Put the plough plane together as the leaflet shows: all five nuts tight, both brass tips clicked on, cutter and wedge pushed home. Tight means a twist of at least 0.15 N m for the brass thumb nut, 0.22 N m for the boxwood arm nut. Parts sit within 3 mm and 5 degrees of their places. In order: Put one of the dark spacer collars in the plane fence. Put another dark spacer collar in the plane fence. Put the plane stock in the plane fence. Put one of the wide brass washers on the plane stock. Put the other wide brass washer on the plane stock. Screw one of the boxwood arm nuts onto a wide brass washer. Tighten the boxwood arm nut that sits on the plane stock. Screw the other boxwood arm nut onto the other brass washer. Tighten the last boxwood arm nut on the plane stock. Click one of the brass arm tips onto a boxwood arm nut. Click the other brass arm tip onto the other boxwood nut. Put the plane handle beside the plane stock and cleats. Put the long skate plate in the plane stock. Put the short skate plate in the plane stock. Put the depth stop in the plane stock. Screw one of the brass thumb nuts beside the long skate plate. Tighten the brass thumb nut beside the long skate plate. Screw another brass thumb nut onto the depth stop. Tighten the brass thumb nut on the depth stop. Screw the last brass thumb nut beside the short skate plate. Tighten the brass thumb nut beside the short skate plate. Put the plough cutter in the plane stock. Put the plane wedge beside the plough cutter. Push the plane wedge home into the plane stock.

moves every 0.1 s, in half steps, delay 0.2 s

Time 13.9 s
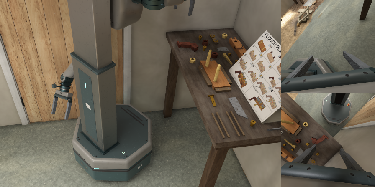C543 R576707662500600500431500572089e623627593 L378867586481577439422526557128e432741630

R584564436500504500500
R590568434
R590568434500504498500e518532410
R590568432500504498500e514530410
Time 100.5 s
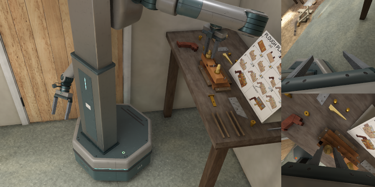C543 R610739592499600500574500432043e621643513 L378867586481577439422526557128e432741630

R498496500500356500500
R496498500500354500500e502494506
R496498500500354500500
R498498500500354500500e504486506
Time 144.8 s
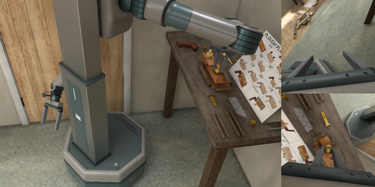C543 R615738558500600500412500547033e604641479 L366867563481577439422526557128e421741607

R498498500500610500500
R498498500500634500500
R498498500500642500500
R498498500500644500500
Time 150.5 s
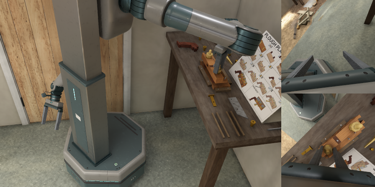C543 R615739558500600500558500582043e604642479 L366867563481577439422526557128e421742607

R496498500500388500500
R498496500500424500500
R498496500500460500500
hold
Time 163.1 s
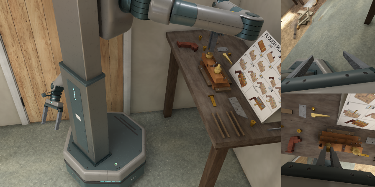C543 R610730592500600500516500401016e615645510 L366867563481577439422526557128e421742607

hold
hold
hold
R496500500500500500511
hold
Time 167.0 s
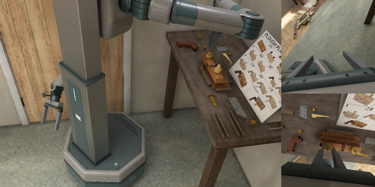C543 R611727593500600500516500401033e616643510 L366867563481577439421525556128e422742607

R588514578
R590534582
R588550580
R584564576e500528598
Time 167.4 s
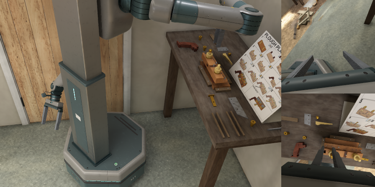C543 R622726602500600500516500401033e617644519 L366867563481577439422526556128e421742607

R584568574e494536598
R584570574e491538608
R584570574
R578568568
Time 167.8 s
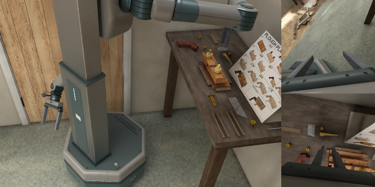C543 R637735615499600499516500401033e618648535 L366867563481577439422526556128e421742607

R566564560
R545552541
R525542521
R510526508
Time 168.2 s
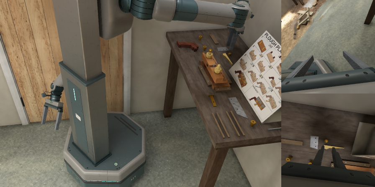C543 R650747627499600499515500401033e615656553 L366867563481577439422526556128e421742607

hold
hold
hold
hold
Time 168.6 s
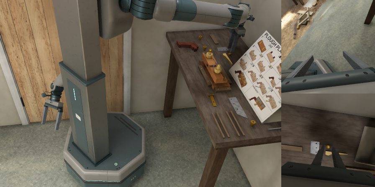C543 R653753629500600500516500401033e613659559 L366867563481577439422526557128e421742607

R500508500
R500518500
R500534500
R500542500
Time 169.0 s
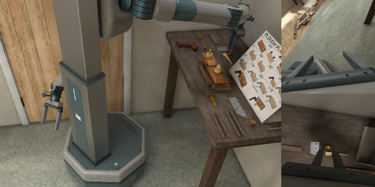C543 R654754629500600500516500401033e612660559 L366867563481577439422526556128e421742607

R498540500
R498532500
hold
R498506500
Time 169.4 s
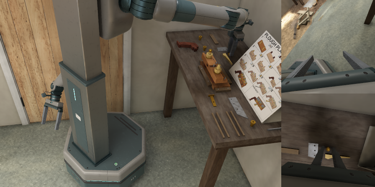C543 R654760630500600500516500401033e611664562 L366867563481577439422526556128e421742607

hold
R498498498500498500467
R498498498
hold
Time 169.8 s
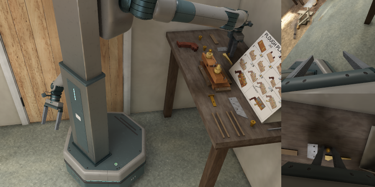C543 R654762630500600500516500401032e610665563 L366867563481577439422526557128e421742607

hold
R498496500
R498486500
R496472498
R494454490
R489440476
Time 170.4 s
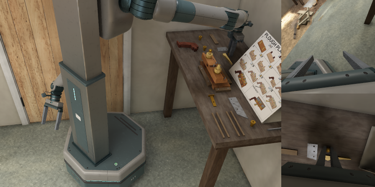C543 R654762630500600500516500401016e610665563 L366867563481577439422526557128e421742607

R481434448
R470434421
R463434401
R459436391
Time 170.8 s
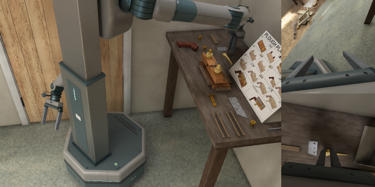C543 R653754626501600500516500401016e613660555 L366867563481577439422526556128e421742607

R459436387
R457436387
R457434389
R457434389e491456380
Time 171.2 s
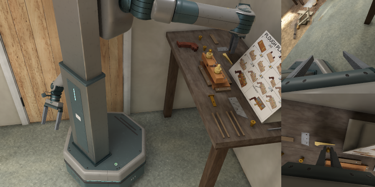C543 R647743609501600500516500401016e617652533 L366867563481577439422525557128e421742607

R459434389
R457436387
R451444389
R443452391
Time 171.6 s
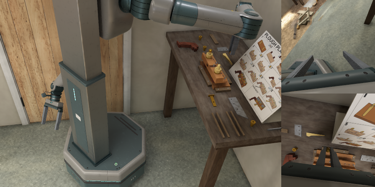C543 R640733591501600501516500401016e616645511 L366867563481577439422526557128e421742607

R427470398
R414486404
R410498414
R416504424
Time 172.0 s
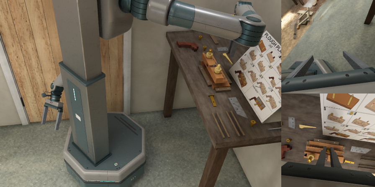C543 R632725573501600500516500401016e610641492 L366867563481577439422526557128e422742607

R435506444
R457510465
R478508483
hold
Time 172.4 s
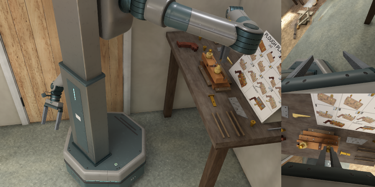C543 R618725560501600500516500401016e603641478 L366867563481577439422526557128e422742607

hold
hold
hold
hold
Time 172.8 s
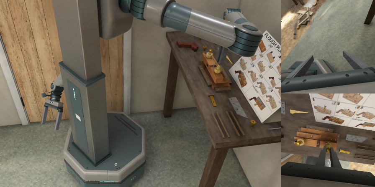C543 R615726558500600500516500401016e602641476 L366867563481577439422526557128e422742607

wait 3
R498502500
R498508500
R498512500
R498514500500500498500
R498514500
R496514500
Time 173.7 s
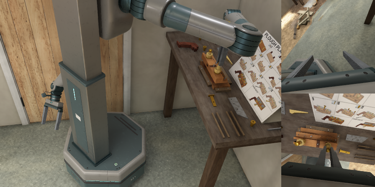C543 R616728558500600500516500401016e602641476 L366867563481577439422526557128e422742607

R496514500
R496512500
hold
hold
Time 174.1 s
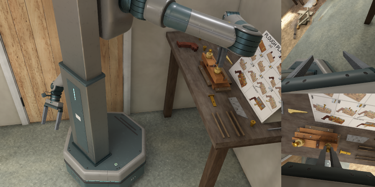C543 R616730558501600500516500401016e602642477 L366867563481577439422526557128e422742607

hold
R498500500500500500511
hold
hold
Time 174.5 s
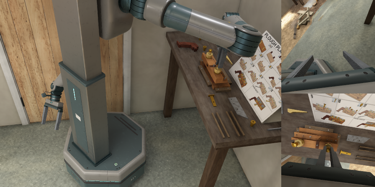C543 R616731558501600500516500401016e602642477 L366867563481577439422526557128e422742607

hold
R496492500
R496484500
R496476498
R496472498
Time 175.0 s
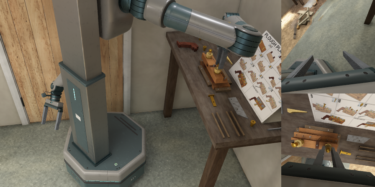C543 R616731558501600500516500401027e602642477 L366867563481577439422526557128e422742607

R496474498
hold
hold
hold
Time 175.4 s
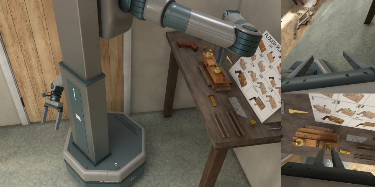C543 R615728557501600500516500401027e602641476 L366867563481577439422526557128e422742607

R498496500500500500472
hold
hold
hold
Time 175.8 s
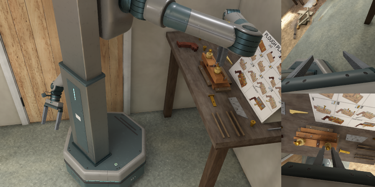C543 R615727557501600500516500401016e602641476 L366867563481577439422526557128e422742607

R496502500
R496508500
R496514500e502498502
R498516500e502498504
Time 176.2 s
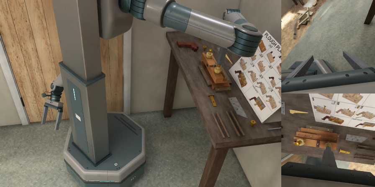C543 R615727557500600500516500401000e602641476 L366867563481577439422526557128e422742607

R498518500e502500504
R498524500e502506504
R498528500e502508504
R498532500e504506508
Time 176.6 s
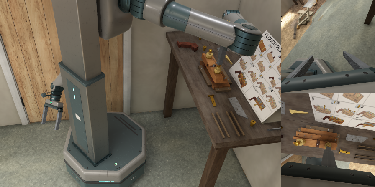C543 R615728557501600500516500401000e602640476 L366867563481577439422526557128e421741607

R498534500
hold
hold
hold
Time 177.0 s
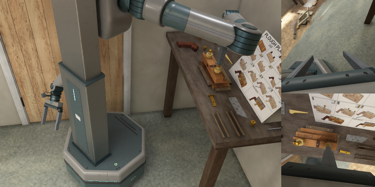C543 R615728557502600500516500401000e602640476 L366867563482577439422526557128e421741607

R498524500
R498516500
R498504500
R498494500500500502540
R498484504500498500540
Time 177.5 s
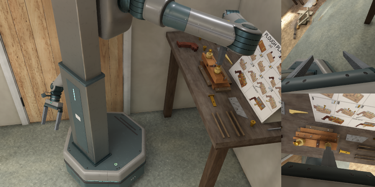C543 R615728557501600500516500401000e602640476 L366867563481577439422526557128e421742607

R496476512500494500540
R489474536500482500526
R484482562500470500500
R482488582500460500500
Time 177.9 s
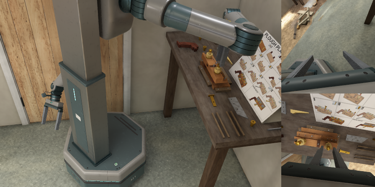C543 R615726558500600500518500402054e602640477 L367867563481577439422526556128e421742607

R480494593500454500500
R480494597502452500500
R478496597502452500500
R478494595502452500500
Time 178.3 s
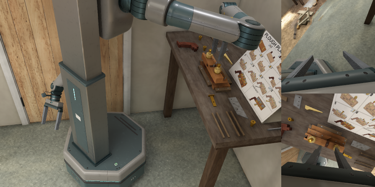C543 R613724572500600500540500408057e608641487 L366867563481577439422526556128e421742607

R478496595500452498500e530502595
R478496597500452498500e527502599
R478498597500452500500e523502599
R480498595500452500500e518502598
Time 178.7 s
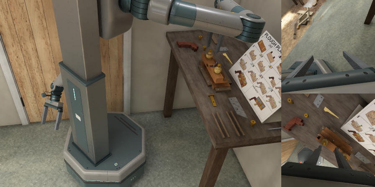C543 R610724588500600500564500423057e614642502 L366867563481577439422526557128e421742607

R480500595502452500500e514500594
R478504593502452500500e510504592
R480510591502452500500
R480516589500452500500
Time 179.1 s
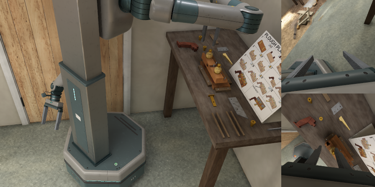C543 R607724604500600500583500444057e617643519 L366867563481577439422526556128e421742607

R480524587500452500500
R480532583500452498500
R482538580502452498500
R482546576502452500500
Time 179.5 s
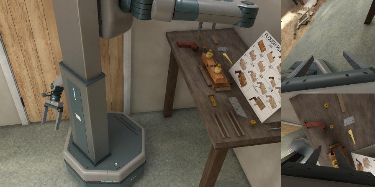C543 R604727619500600500595500469057e618644534 L366867563481577439422526556128e422742607

R484552574502452500500
R484558572502452500500
R484560570502452498500
R484562568502454498500
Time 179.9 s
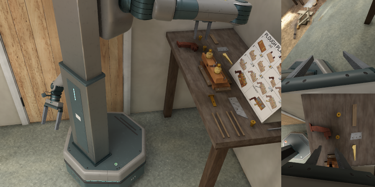C543 R602735632499600500600501497057e617649548 L366867563481577439422526556128e422742607

R486560560500458498500
R491552544500470500500
R495542524
R496526510502494500500
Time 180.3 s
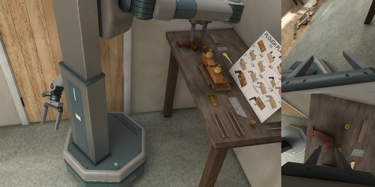C543 R600746643500600500597500523057e613655561 L366867563481577439422526556128e422742607

hold
hold
hold
hold
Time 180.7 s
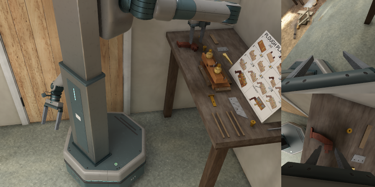C543 R599750645500600500596500527057e611658564 L366867563481577439422526557128e422742607

R498510500
R498524502500500498500
R498542502
R500554502e488524514
R500550500
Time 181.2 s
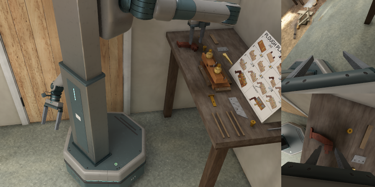C543 R599752645500600501596500527057e611659565 L366867563481577439422526556128e422742607

R498538500
R498520500
hold
hold
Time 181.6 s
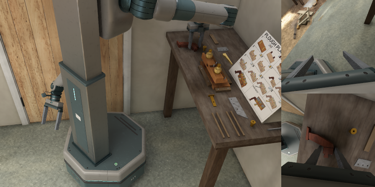C543 R600760646500600500596500527057e609663566 L366867563481577439422526557128e421742607

R500500498500500500460
R500498498500500500460
R498498498500500500460
R498498498500500500490
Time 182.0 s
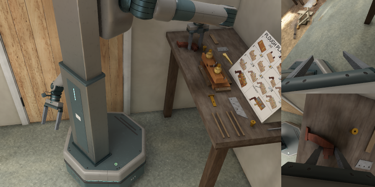C543 R599762646500600500596500527055e609664567 L366867563481577439422526557128e421742607

R498496500500500500490
R498488500500500500490
R498474498
R500456494
R502440482500502502500
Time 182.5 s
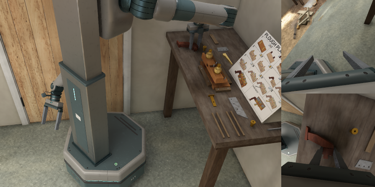C543 R599761645500600500596500527041e609663567 L366867563481577439422526556128e421742607

R509432458498504508500
R514428432496508512500
R520428411494510516500
R521426401494512518500
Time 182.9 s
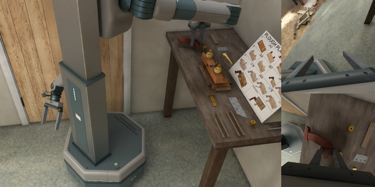C543 R600752641498600500597502526041e612659563 L366867563481577439422526556128e421742607

R521430397494512518500
R523436397496512518500
R521458399496510516500
R520482405496508516500
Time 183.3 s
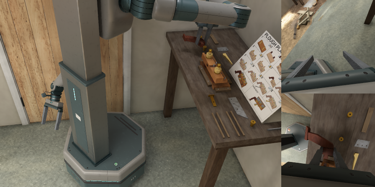C543 R604740625489599498597511519041e616653547 L366867563481577439422526557128e421742607

R514502430496506512500
R509510454
R503508478
R500504492500502500500
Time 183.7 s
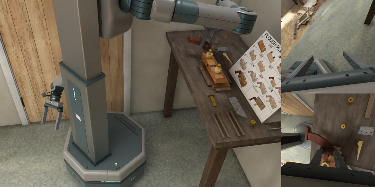C543 R607738611480598497597520515041e617651531 L366867563481577439422525557128e421742607

R498500498
hold
hold
hold
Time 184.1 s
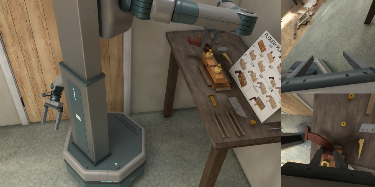C543 R608739609480598497597521514041e617651529 L366867563481577439422526556128e421742607

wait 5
R496502502
R496506502500498500500
R496510504
R496510504500496502500
R496508502
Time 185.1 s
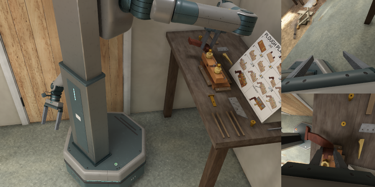C543 R608739609480598497597521514041e617652529 L366867563481577439422526557128e421742607

hold
R498500498
R502498496
R504496496
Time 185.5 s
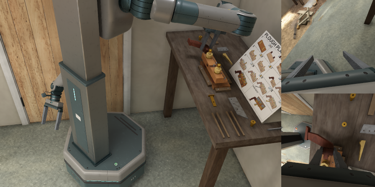C543 R608741610479598497596521515041e617653530 L366867563481577439422526557128e421742607

R504496496e502490500
Re502490502
R500496498500500498500
R500498498502500490500
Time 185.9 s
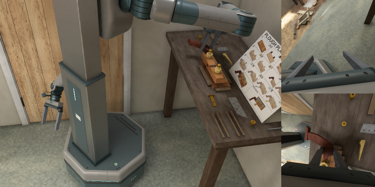C543 R608741609479598497596522515041e617652530 L366867563481577439422526557128e421742607

R500498498504500484500
R500498500503500480500
R498498500503500480500
R498498502502500484500
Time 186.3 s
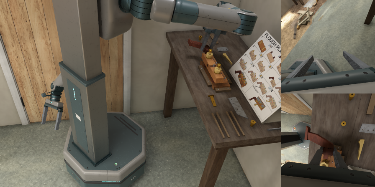C543 R608741609483598498597517515041e617651529 L366867563481577439422526556128e422742607

R498498502502500490500
R498498502502500490500
R498500502502498486500
R498502500502498486500
